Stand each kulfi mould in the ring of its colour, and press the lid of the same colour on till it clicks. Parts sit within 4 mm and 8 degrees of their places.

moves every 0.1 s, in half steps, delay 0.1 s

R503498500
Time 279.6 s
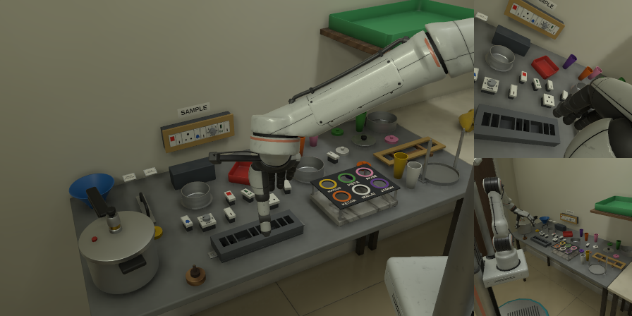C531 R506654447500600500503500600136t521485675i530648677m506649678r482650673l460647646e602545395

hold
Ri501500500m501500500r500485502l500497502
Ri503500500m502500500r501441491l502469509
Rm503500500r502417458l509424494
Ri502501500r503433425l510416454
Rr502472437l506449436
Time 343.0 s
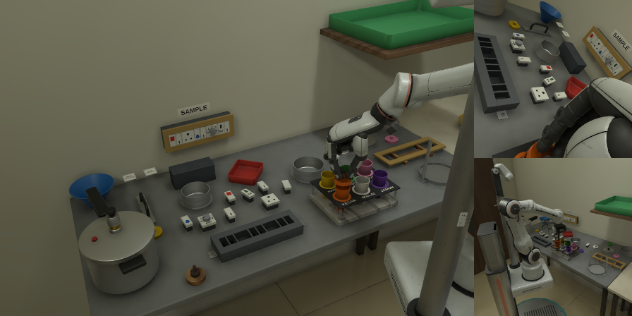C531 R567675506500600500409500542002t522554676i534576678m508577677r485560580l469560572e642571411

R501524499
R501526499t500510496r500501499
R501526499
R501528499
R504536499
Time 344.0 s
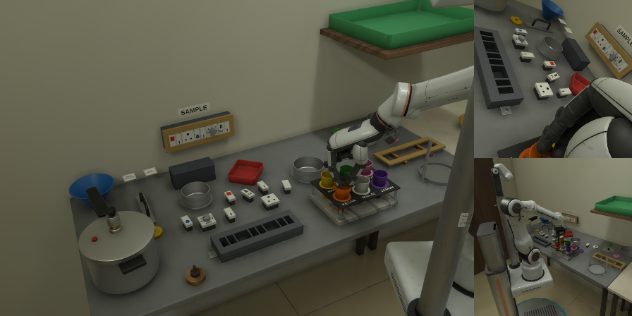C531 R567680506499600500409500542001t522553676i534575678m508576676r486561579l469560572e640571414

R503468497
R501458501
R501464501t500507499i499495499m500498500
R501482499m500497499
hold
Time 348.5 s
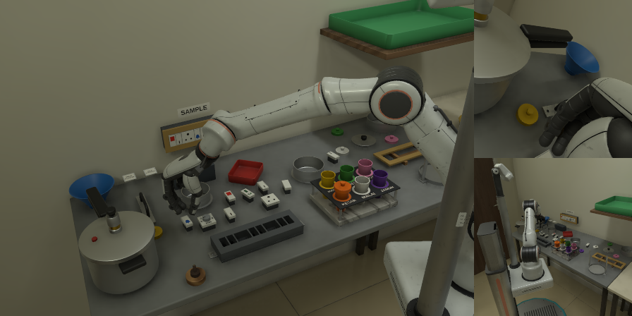C531 R445690493501600499409501542018t522547677i534586678m509586678r486557594l470555585e571596451

R408522492
R432518494
R459510497
R483504499
hold
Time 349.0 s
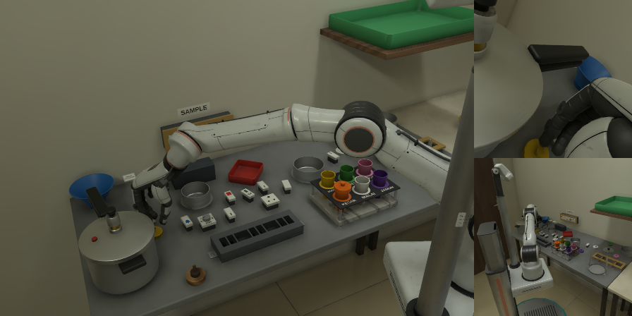C531 R429694491501600499409501542018t522547677i534586678m509586678r486557594l470555585e559612452

R503498503501500501500
hold
hold
R494508503
R487518506
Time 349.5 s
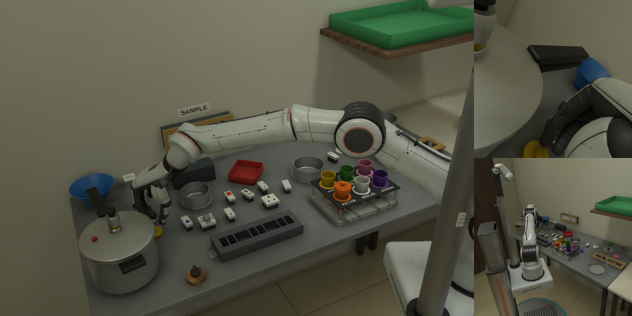C531 R429694491500600500409500542018t522547677i534586678m509586678r486557594l470555585e559611452

R484536509
R483542511t500503500i500498500m500498500
R490538507t500505500i500496500m500495500
R497524503
R501508499t500505500i500496500m500495500
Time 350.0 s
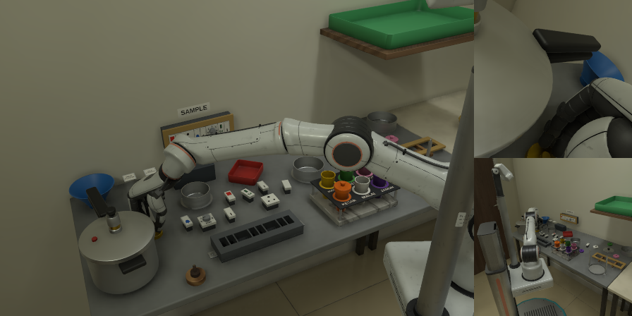C531 R425704493501600500409501542011t522550677i534583678m509582678r486557594l470555585e555621454

Rt500505500i500496500m500495500
Rt500505500i500496500m500495500
Rt500501499i500496500m500500499
R503504500t500503499i499500500m500499499
Rt500507498i499499500m500497499r500501499l500500499
Rt501512497i499497499m500494499r500500496l501501497
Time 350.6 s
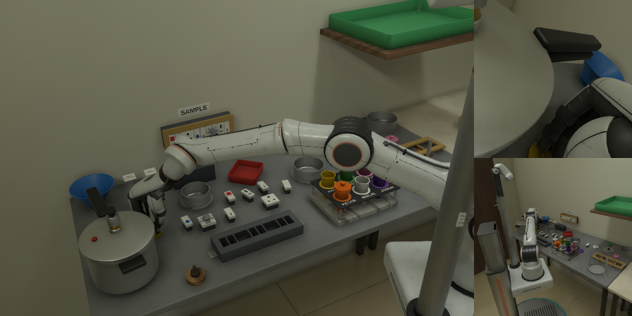C531 R425704493500600500409500542005t521552677i534579678m509579678r486557594l470555585e554621454

Rt501514496i499495498m500493497r500500496l501501496
R504500499t501513496r500500496l501501496
R504486499r500500496l501501496
R508466500i499495498r500500496
R525438504r500501496l500501497
